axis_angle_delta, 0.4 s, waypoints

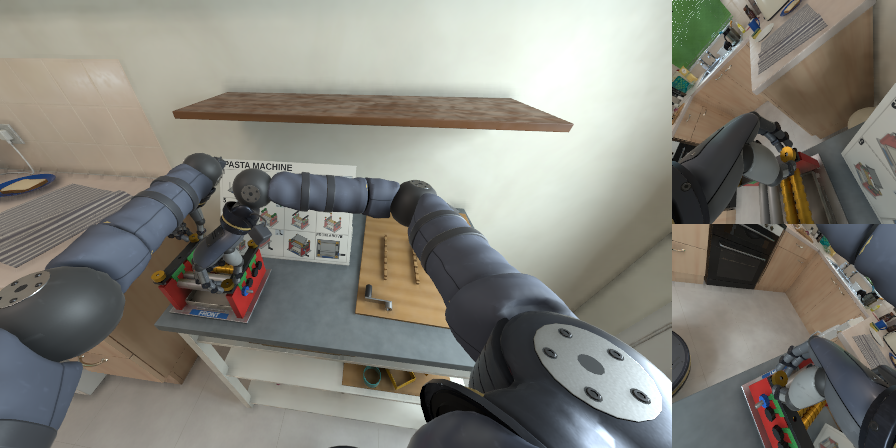R 504 -17 140, 0 0 -100, 8 100 0, 19, tips 15 29 124, 23 64 125, 6 63 125, -10 40 63, -21 39 57. L 711 21 140, 0 0 -100, -57 -82 0, 19, tips 15 -30 124, 24 -63 126, 6 -64 125, -10 -40 63, -21 -39 56. Base. Head -33 39. Camera 122 -48 545, 65 -43 -63, -55 -84 0

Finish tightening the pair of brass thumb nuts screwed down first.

right position: 0.0 0.1 0.0; rotation: -0.74 0.16 -0.65 0.1; gripper: 0.4; thumb: 0.1 0.9 -0.2; index: 0.0 -0.5 -0.1; middle: 0.0 -0.4 -0.2; ring: 0.0 0.1 -0.5; little: 0.1 0.0 -0.3
left position: 0.0 0.2 0.0; gripper: 0.4; thumb: 0.0 -1.1 -0.2; index: -0.1 0.5 -0.1; middle: 0.0 0.4 -0.1; ring: 0.0 0.0 -0.4; little: 0.0 -0.1 -0.3
base: 0.0 0.0 0.0
head: 0.1 0.0
